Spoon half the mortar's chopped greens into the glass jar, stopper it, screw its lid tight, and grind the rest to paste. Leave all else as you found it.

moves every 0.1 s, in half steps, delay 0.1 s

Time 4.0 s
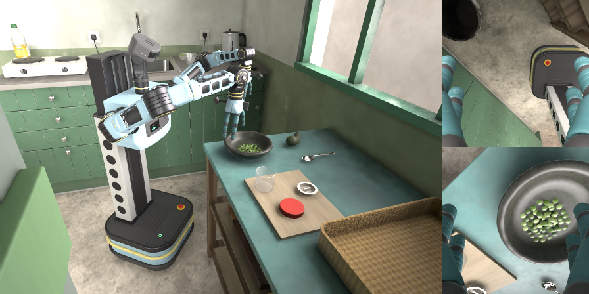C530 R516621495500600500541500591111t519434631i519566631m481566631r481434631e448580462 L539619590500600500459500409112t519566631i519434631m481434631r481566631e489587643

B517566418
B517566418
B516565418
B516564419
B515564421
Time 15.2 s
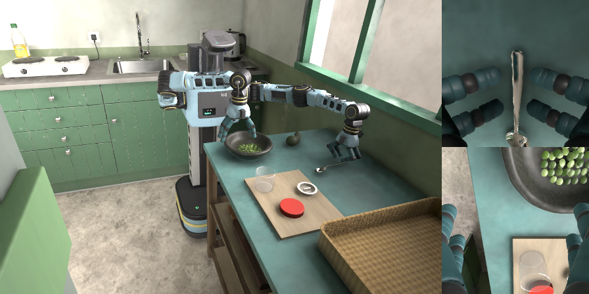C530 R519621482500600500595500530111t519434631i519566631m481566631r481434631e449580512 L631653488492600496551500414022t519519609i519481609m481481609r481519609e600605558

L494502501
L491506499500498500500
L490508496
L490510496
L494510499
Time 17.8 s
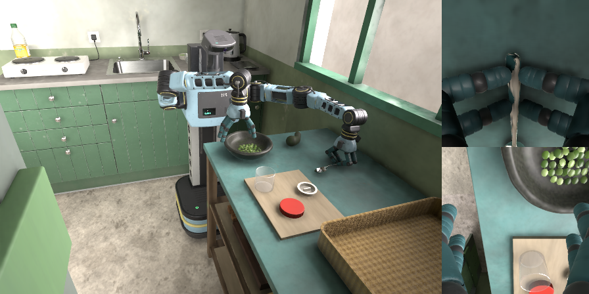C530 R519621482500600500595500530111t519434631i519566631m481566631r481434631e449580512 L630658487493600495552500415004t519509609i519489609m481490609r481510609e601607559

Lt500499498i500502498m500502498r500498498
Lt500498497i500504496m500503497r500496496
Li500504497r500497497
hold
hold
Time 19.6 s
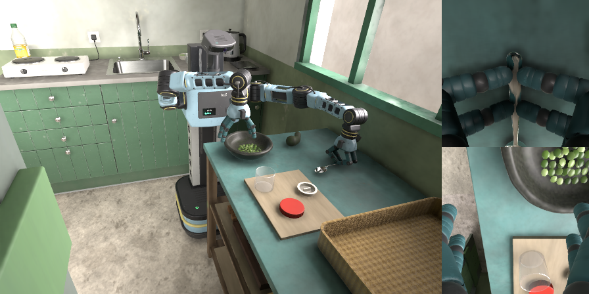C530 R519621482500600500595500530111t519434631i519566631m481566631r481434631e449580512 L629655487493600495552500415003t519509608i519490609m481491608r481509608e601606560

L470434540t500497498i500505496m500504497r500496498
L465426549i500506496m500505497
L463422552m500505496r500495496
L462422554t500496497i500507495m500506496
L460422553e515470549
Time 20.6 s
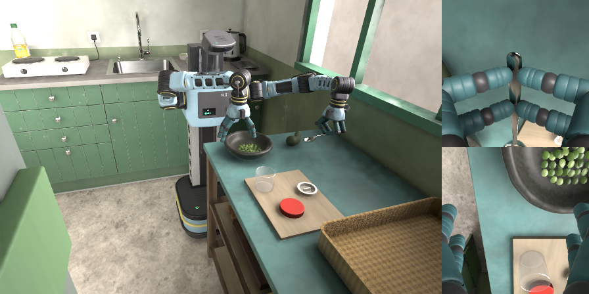C530 R519621482500600500595500530111t519434631i519566631m481566631r481434631e449580512 L618631503493600495552499415003t519508608i519490609m481491609r481508608e610596579

Lm500510492r500491493
Lt500493496i500512491
Lt500493495i500512490m500511491r500490492 B500497500
B500487500
B500474499
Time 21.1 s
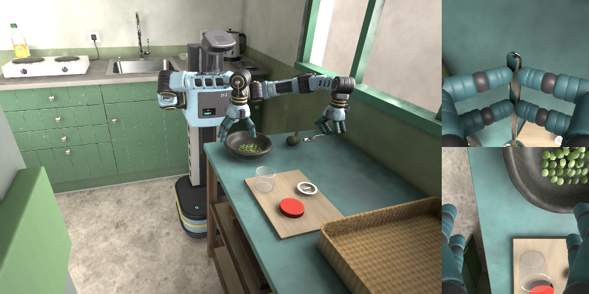C530 R517621482499600500595501530111t519434631i519566631m481566631r481434631e447580512 L617631503492600495552500415002t519508608i519490609m481491609r481507608e608596578

B500462498
B500452498
B500444498
B500440498
L498498503 B500440497
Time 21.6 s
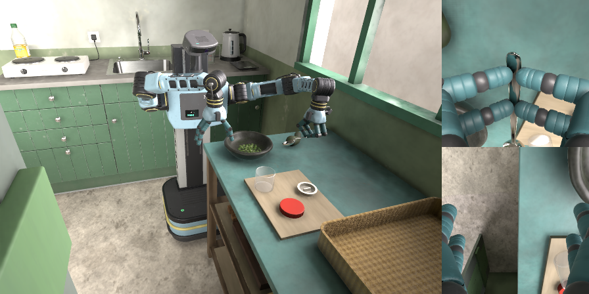C530 R490621473500600500596500529111t519434631i519566631m481566631r481434631e420580504 L589631493493600495552500414002t519508607i519490610m481491609r481507607e582596569

B500443497
B500448498
B500456499
B500468499
B500481499
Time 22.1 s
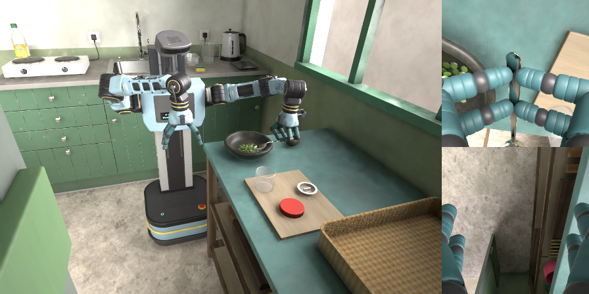C530 R462621465500600500596499528111t519434631i519566631m481566631r481434631e395580497 L561630485493600496551500414002t519508607i519490610m481491609r481507607e557596561

B500492499
B501493499
Lt500494496m500512489r500491493 B503484497
B504473494
B505462492
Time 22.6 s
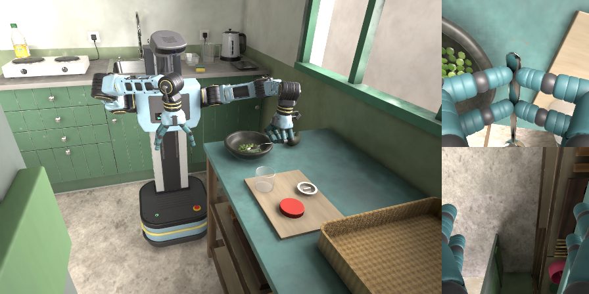C530 R453621461500600500596500527111t519434631i519566631m481566631r481434631e386580494 L553631479492600495550500413002t518508607i519490610m481491609r481507607e549596557

B507454490
B508447489
B508442488
B508437487
B509435486
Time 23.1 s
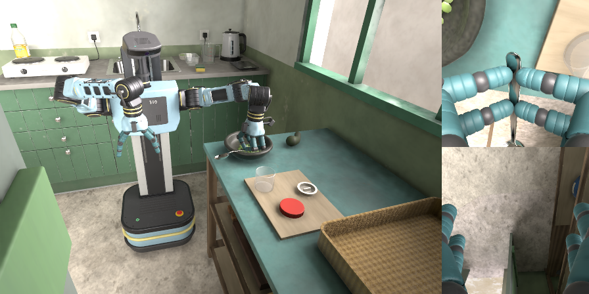C530 R418621447500600500597500523111t519434631i519566631m481566631r481434631e354580484 L518631461492600496546500411002t518508607i519490610m481491609r481507607e520596539

B509434486
B509436486
B509439487
B508444488
B507450489
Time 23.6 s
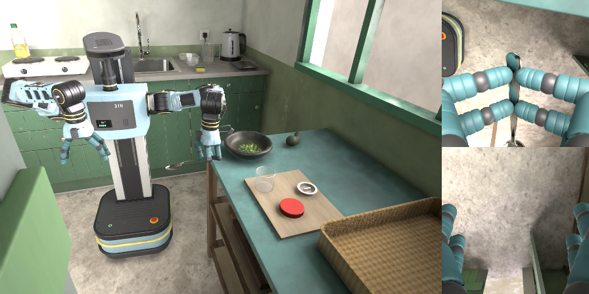C530 R382621436500600500598500518111t519434631i519566631m481566631r481434631e318580474 L483631445492600496542500409002t518508607i519490610m481491609r481507607e485596521

B506458491
Lt500494498i500513489 B505467493
B503477495
B502487497
hold
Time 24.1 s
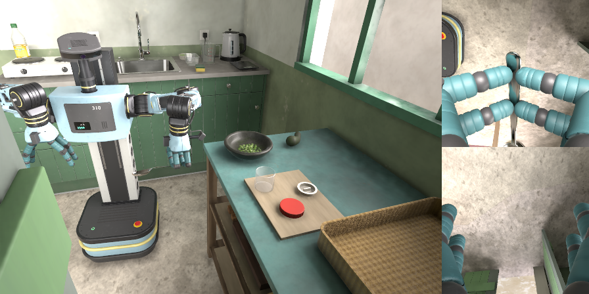C530 R363621430500600500599500516111t519434631i519566631m481566631r481434631e300580470 L465631437493600496539500408002t518508608i519490610m481491609r481507608e469596513

hold
hold
hold
hold
hold
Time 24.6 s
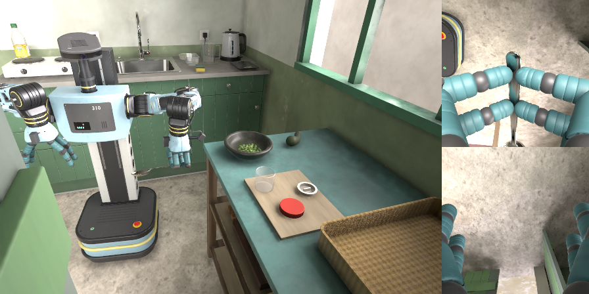C530 R364621430500600500599500516111t519434631i519566631m481566631r481434631e300580470 L465631437492600496539500408002t518508608i519490610m481491609r481507608e469596513

hold
hold
L505496515497478498500
L512496526493458496500
L518494535490442494500
L520494536490438494500
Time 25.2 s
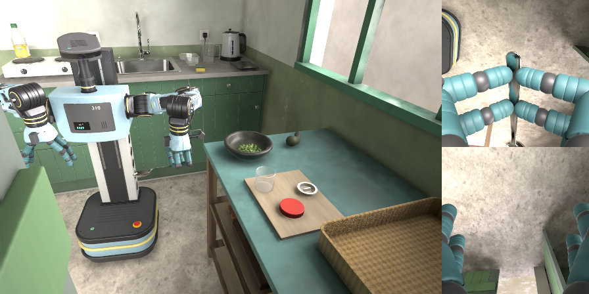C530 R364621430500600500599500516111t519434631i519566631m481566631r481434631e300580470 L467631439495600493552497415002t518508608i519490610m481491609r481507608e472597518

L520496536493436493500
L520496536493436493500
L520496536493436493500e515506537
L520494536491438495500e512504533
L520494533493438496500e510504530
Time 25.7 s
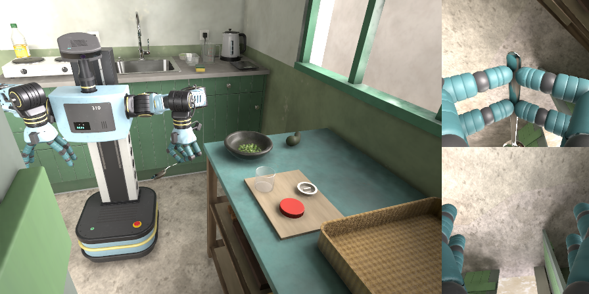C530 R364621430500600500599500516111t519434631i519566631m481566631r481434631e300580470 L472630446505599486585488449002t518508608i519490610m481491609r481507608e476599528

L521496531494436499500
L522496530496436500500
L522496530496436500500
L522494530496436500500
L520494529496436500500
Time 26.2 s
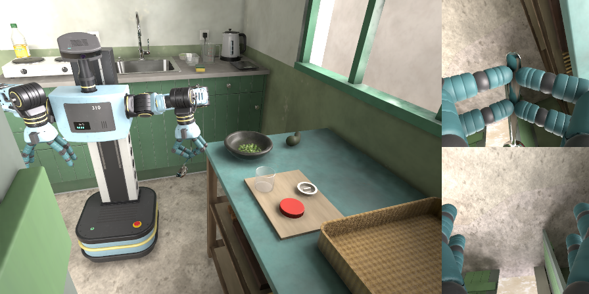C530 R364621430500600500599500516111t519434631i519566631m481566631r481434631e300580470 L477629453513598486599486495002t518508608i519490610m481491609r481507608e478601533

L521494527497436501500i500513488r500492494
L524496526498436503500
L525496525499436506500
L526496523498436508500e500496504
L526494523498436508500
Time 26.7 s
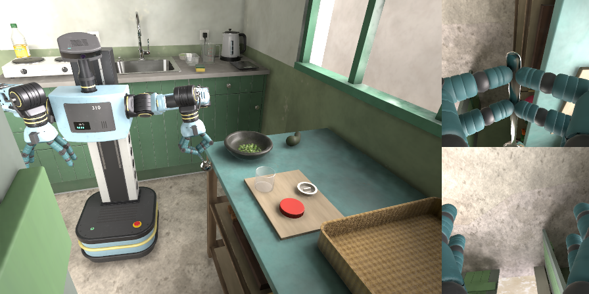C530 R364621430500600500599500516111t519434631i519566631m481566631r481434631e300580470 L483629458516598492590488541002t518508608i519490610m481491609r481507608e478602535

L526494523498436508500
L526494523498436508500
L527496521498436508500
L529496518496436510500
L532494517495438511500
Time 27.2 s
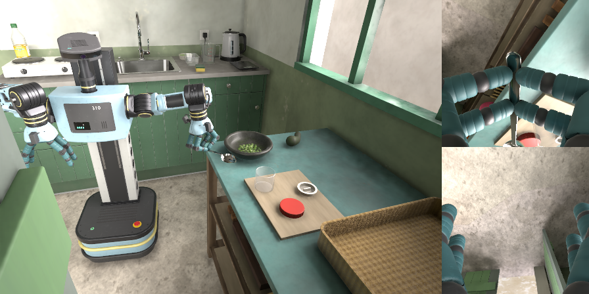C530 R364621430500600500599500516111t519434631i519566631m481566631r481434631e300580470 L489628463512599497561495579002t518508608i519490610m481491609r481507608e479602536

L533494515494438513500
L533494515494438513500
L533496515496438514500
L534496517496438514500
L536496515494438513500e500496504
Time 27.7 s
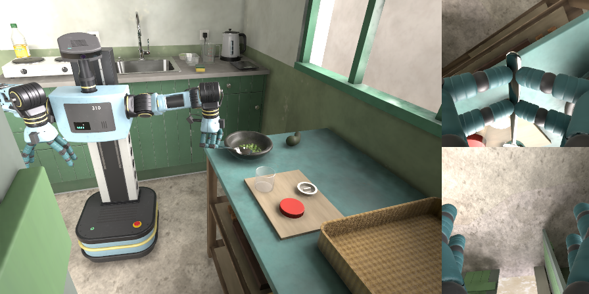C530 R364621430500600500599500516111t519434631i519566631m481566631r481434631e300580470 L497627466502600497514502599002t518508608i519490610m481491609r481507608e479603536

L534496514495440511500
L524494510496458507500
hold
hold
hold
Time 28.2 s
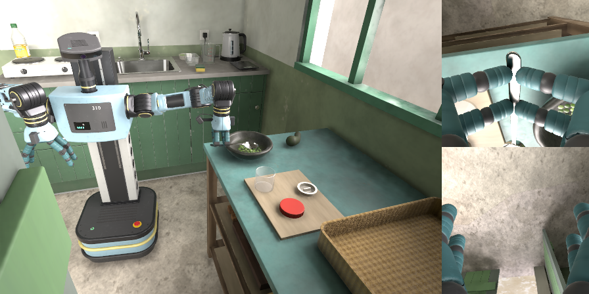C530 R364621430500600500599500516111t519434631i519566631m481566631r481434631e300580470 L502627468497600495486505599002t518508608i519490610m481491609r481507608e479602537

hold
L511498505498478503500
L525496509496458507500
L536496510495442511500
L539496512494438510500i500513487
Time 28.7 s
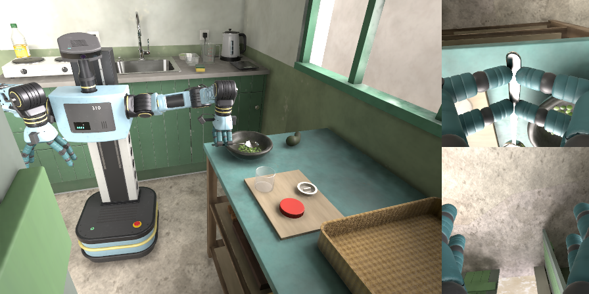C530 R364621430500600500599500516111t519434631i519566631m481566631r481434631e300580470 L504627468496600493471505596002t518508608i519490610m481491609r481507608e479603537

L539496512494436510500
L539494512494436510500
L542494512494436510500
L542494512495438509500
L545494511496436507500
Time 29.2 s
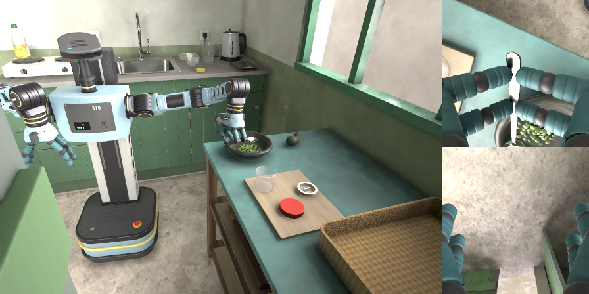C530 R364621430500600500599500516111t519434631i519566631m481566631r481434631e300580470 L514626470492599486430505571002t518508608i519490610m481491609r481507608e479603537

L545496511497436505500
L543498510498436503500
L539500510498438503500e498492496
L536506510498440503500e499494497
L531514510498446503500e501500503
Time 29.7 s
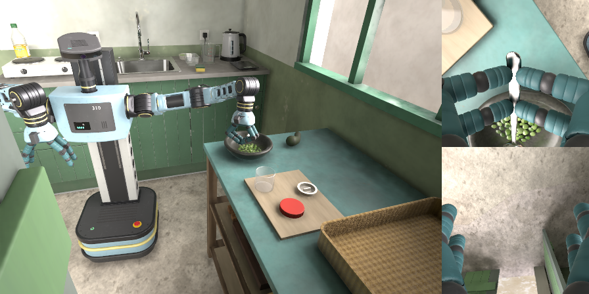C530 R364621430500600500599500516111t519434631i519566631m481566631r481434631e300580470 L523626472495598480405501532002t518508608i519490610m481491609r481507608e479602536

L524538507499464502500
L516558505
L508562502
L502552504t500494495i500512490m500511491r500491493
L498536503498500499500t500499497i500507493m500506494r500497495
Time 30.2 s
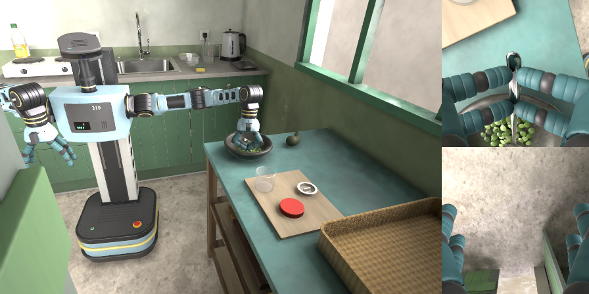C530 R364621430500600500599500516111t519434631i519566631m481566631r481434631e300580470 L528636473498598479401500512002t518508608i519490610m481491609r481507608e480606539

L496522502t500508500i500496497m500495498r500507499
Lt500514502i500488500m500487500r500515502
Lt500514502i500485501m500485501r500516502
Li500490501m500490501r500511502
L499498502t500503500
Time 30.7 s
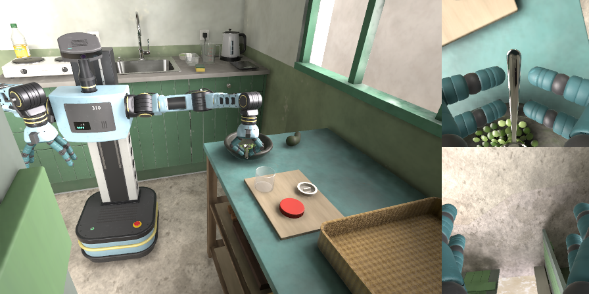C530 R364621430500600500599500516111t519434631i519566631m481566631r481434631e300580470 L528640473498598479401501512026t518522609i519479609m481479609r481521609e480608540

Li500499500r500501500
hold
hold
Lt500503502i500497502m500497502r500503502
L496492502
L497484505
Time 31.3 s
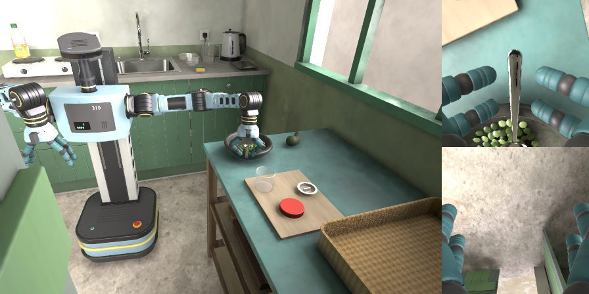C530 R364621430500600500599500516111t519434631i519566631m481566631r481434631e300580470 L528640473498598479401501512034t518525610i519475610m481475610r481525610e480608540

L498466508
L499450513i500499500r500501500
L499438516m500499500
L498438515
L497456512
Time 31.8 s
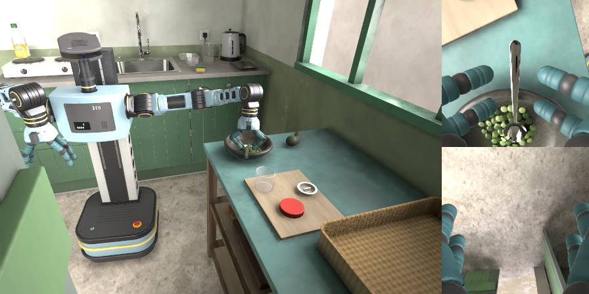C530 R364621430500600500599500516111t519434631i519566631m481566631r481434631e300580470 L528630475498598478401500512036t518526611i519474611m481474611r481526611e480604539

hold
L498490503
hold
hold
hold
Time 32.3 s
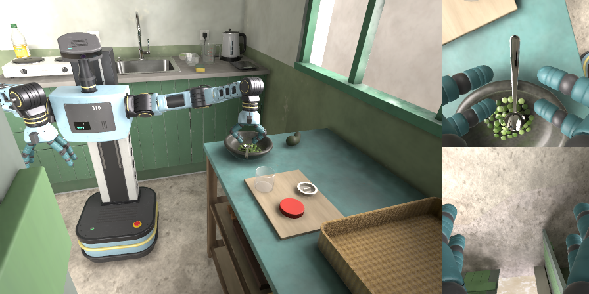C530 R364621430500600500599500516111t519434631i519566631m481566631r481434631e300580470 L528628476498598478401500512036t518526611i519474611m481474611r481526611e479603538

hold
hold
hold
hold
hold
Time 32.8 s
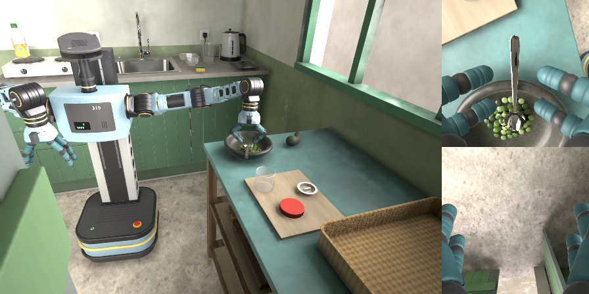C530 R364621430500600500599500516111t519434631i519566631m481566631r481434631e300580470 L528628476498598479401501512036t518526611i519474611m481474611r481526611e479603538

hold
hold
hold
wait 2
Lt500504505i500496505m500496505r500504505
Lt500516515i500484515m500484515r500516515
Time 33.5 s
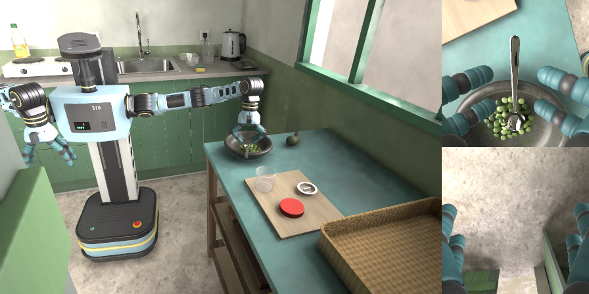C530 R364621430500600500599500516111t519434631i519566631m481566631r481434631e300580470 L528628476498598479401501512037t518526611i519474611m481474611r481527611e479603538

Lt500528519i500470520m500470520r500530520
Lt500531513i500466514m500467514r500533514
Lt500520506i500478507m500479507r500521507
Lt500512501i500487501m500487501r500513501
Lt500505500i500495500
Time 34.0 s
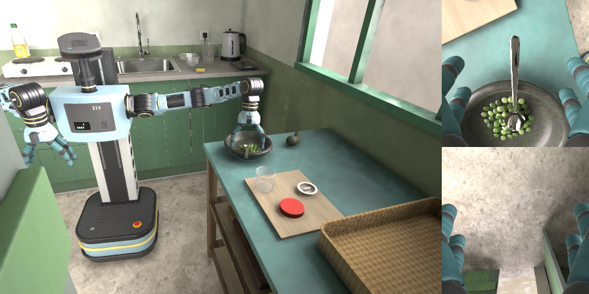C530 R364621430500600500599500516111t519434631i519566631m481566631r481434631e300580470 L528628476498598479401501512109t518563632i519437631m481438631r481562632e479603538

hold
hold
hold
L489498503498496487500t500490500i500510500m500510500r500490500
L482498503495494474500t500488500i500512500m500512500r500488500
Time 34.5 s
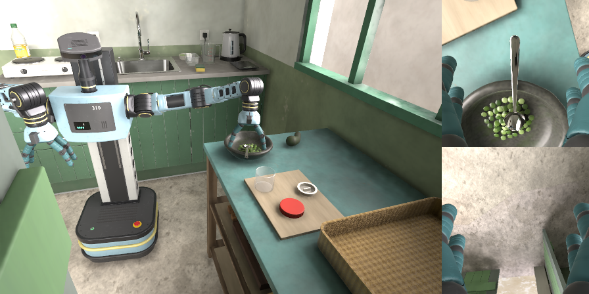C530 R364621430500600500599500516111t519434631i519566631m481566631r481434631e300580470 L528628476500598479401502511111t518563632i519436631m481436631r481564632e479604539

L475496503493490463500t500490499i500511499m500511499r500490499
L472494504492490460500t500490499i500510499m500510499r500490499
L470494503492490460500t500489500i500511500m500511500r500489500
L471496501493490463500t500488500i500512500m500512500r500488500
L473498502493490463500t500488500i500512500m500513500r500488500
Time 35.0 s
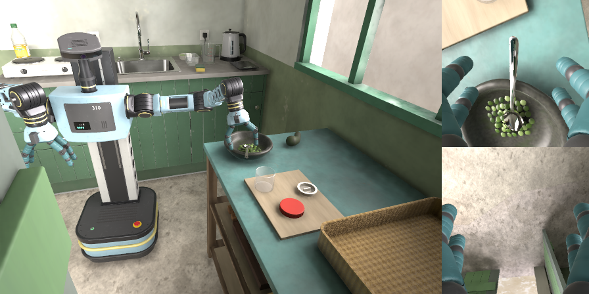C530 R364621430500600500599500516111t519434631i519566631m481566631r481434631e300580470 L524627476530592475405531503074t518544631i519454631m481454631r481546631e481614551

L476498501493490463500t500489500i500512500m500512500r500489500
L476500501492490460500t500495500i500505500m500505500r500490500
L478502501492490460500t500496500i500505500m500505500r500495500
L481506500494490461500t500499500i500502500m500502500r500499500e495530520
L484508499495490462500t500494499i500509499m500509499r500493499e496526514
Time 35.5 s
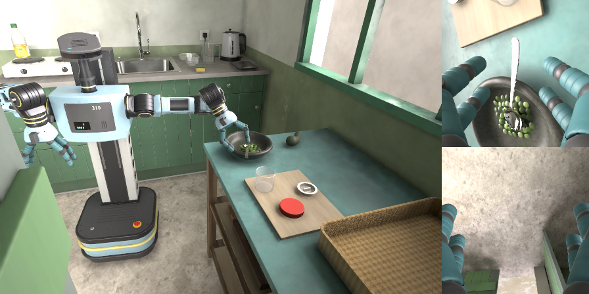C530 R364621430500600500599500516111t519434631i519566631m481566631r481434631e300580470 L520627476557578473419558493053t518534631i519465631m481465631r481535631e480621558

L485510498494492464500t500499500i500501500m500501500r500499500
L488512497494492464500i500501500m500501500r500499500
L490514496496490465500
L493516496496490465500m500499500
L493520496496490465500
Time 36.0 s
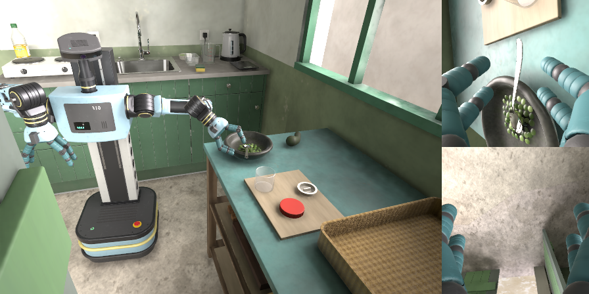C530 R364621430500600500599500516111t519434631i519566631m481566631r481434631e300580470 L518630475578558476438577486049t518533631i519467631m481467631r481533631e479624560

L496520495495492462500
L496522495495490462500
L496522495497490463500
L496522495496490465500
L498520496495492466500
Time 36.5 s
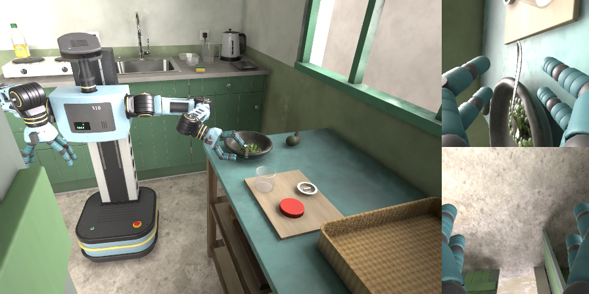C530 R364621430500600500599500516111t519434631i519566631m481566631r481434631e300580470 L518634474592534481463590480049t518533631i519467631m481467631r481533631e480623560

L497514498496494476500
L497506498498498487500
hold
L499498502
hold
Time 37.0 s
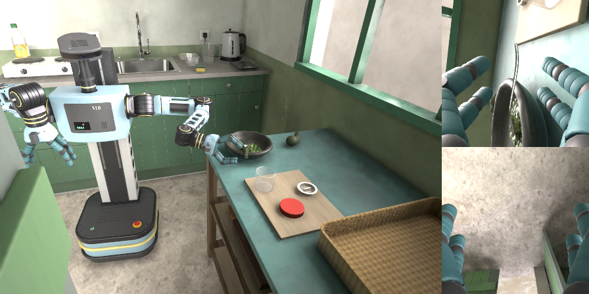C530 R364621430500600500599500516111t519434631i519566631m481566631r481434631e300580470 L518636473596524483473594478049t518533631i519467631m481467631r481533631e480622558

hold
hold
L506500501t500494500i500506500m500506500r500494500
L514502499t500488500i500512500m500512500r500488500
L520504498t500488500i500512500m500512500r500488500
L523504498t500498500i500504500m500505500r500495500
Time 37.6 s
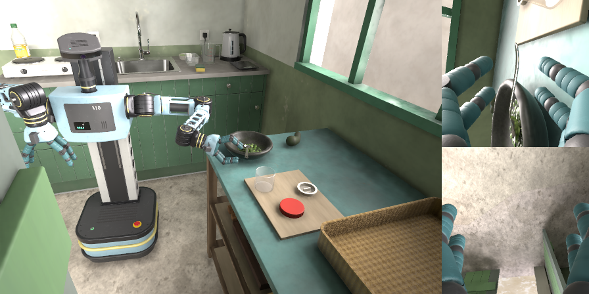C530 R364621430500600500599500516111t519434631i519566631m481566631r481434631e300580470 L520637473596524483473594478034t518524631i519475631m481474631r481526631e480622558

L523502498t500496499i500506499m500506499r500493499
L523502498t500496500i500504500m500504500r500496500
L523502498501500498500t500496499i500504499m500504499r500496499
L523504498t500498500i500501500m500502500r500499500
Lt500498499i500504499m500504499r500495499
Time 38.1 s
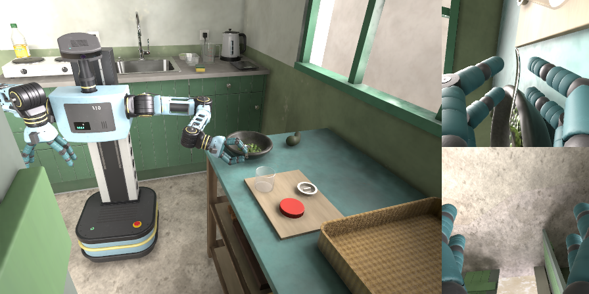C530 R364621430500600500599500516111t519434631i519566631m481566631r481434631e300580470 L526638472596524483473594478021t518518631i519482630m481481630r481518631e480622558

Lt500501500i500499500m500499500r500501500
Lt500498500i500504499m500504499r500496499
Lt500497501i500503501m500503501r500497501
hold
L499498502t500496501i500503501m500502501r500497501
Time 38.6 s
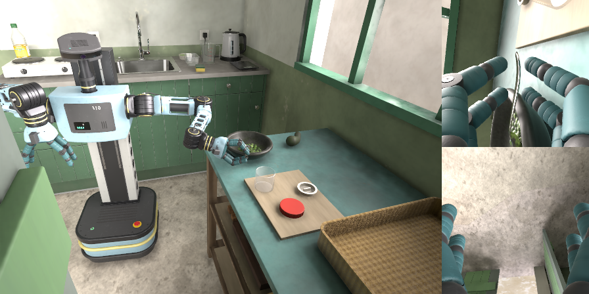C530 R364621430500600500599500516111t519434631i519566631m481566631r481434631e300580470 L527638472596523483473594478014t518515631i519485631m481485631r481514631e480622558

Lt500495500i500504500m500504500r500495500
Lt500494500i500505500m500505500r500494500
Lt500494500i500505500m500505500r500494500
Lt500494500i500505500m500504500r500495500
Lt500497500i500505500m500505500r500496500
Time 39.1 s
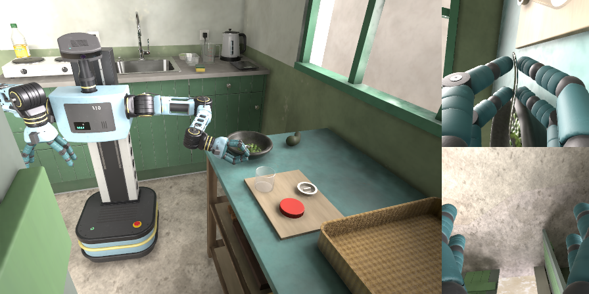C530 R364621430500600500599500516111t519434631i519566631m481566631r481434631e300580470 L527638472596523483473594478000t518507632i519491631m481490631r481507632e480622558

Lt500498499i500502499m500503499r500497499
Lt500495497i500507496m500507496r500493496
Lt500491495i500511494m500512494r500488494
Lt500491496i500513494m500514494r500487494
Lm500513494r500488494
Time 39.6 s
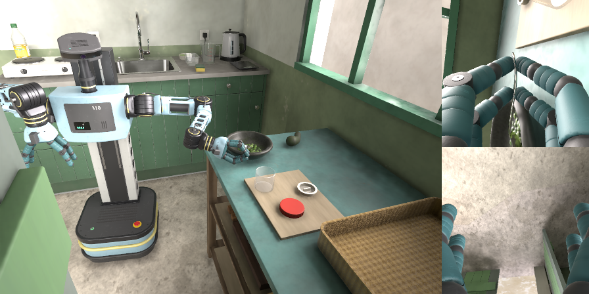C530 R364621430500600500599500516111t519434631i519566631m481566631r481434631e300580470 L527638472596523483473594478000t518506631i519492631m481491631r481505631e480622558

hold
hold
hold
hold
hold
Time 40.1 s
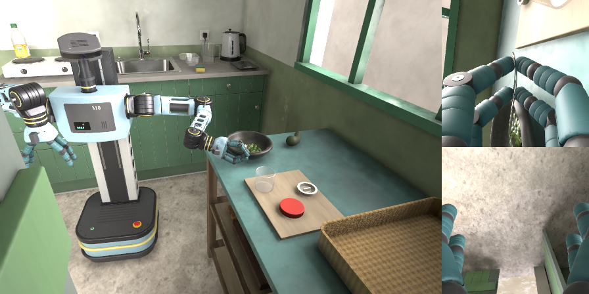C530 R364621430500600500599500516111t519434631i519566631m481566631r481434631e300580470 L527638472596523483473594478000t518506631i519492631m481491631r481505631e480622558

hold
hold
hold
hold
hold
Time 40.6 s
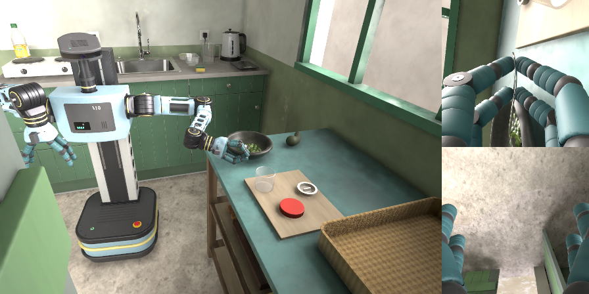C530 R364621430500600500599500516111t519434631i519566631m481566631r481434631e300580470 L527638472596523483473594478000t518506631i519492631m481491631r481505631e480622558

hold
hold
hold
hold
hold
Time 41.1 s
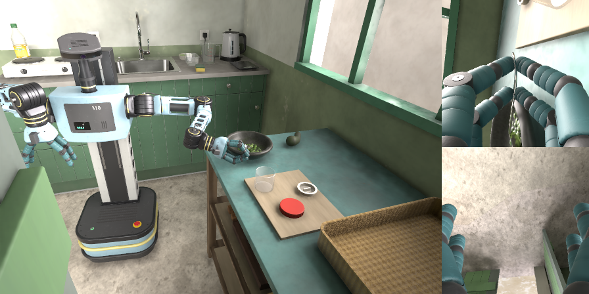C530 R364621430500600500599500516111t519434631i519566631m481566631r481434631e300580470 L527638472596523483473594478000t518506631i519492631m481491631r481505631e480622558

hold
hold
hold
hold
hold
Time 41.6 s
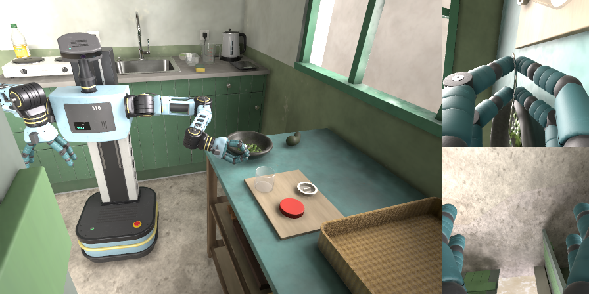C530 R364621430500600500599500516111t519434631i519566631m481566631r481434631e300580470 L527638472596523483473594478000t518506631i519492631m481491631r481505631e480622558

hold
hold
hold
hold
hold
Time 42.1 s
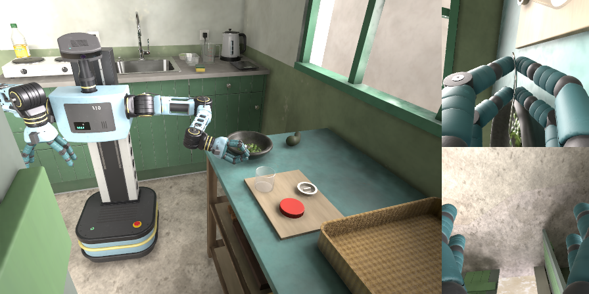C530 R364621430500600500599500516111t519434631i519566631m481566631r481434631e300580470 L527638472596523483473594478000t518506631i519492631m481491631r481505631e480622558

hold
hold
hold
hold
hold
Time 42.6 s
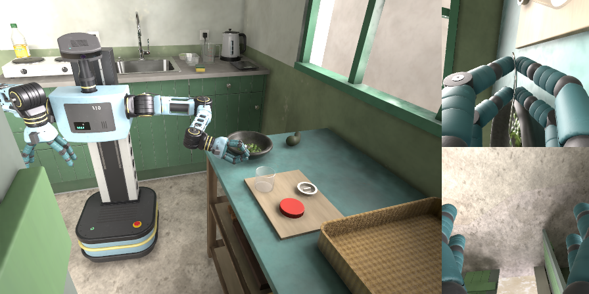C530 R364621430500600500599500516111t519434631i519566631m481566631r481434631e300580470 L527638472596523483473594478000t518506631i519492631m481491631r481505631e480622558

hold
hold
hold
hold
hold
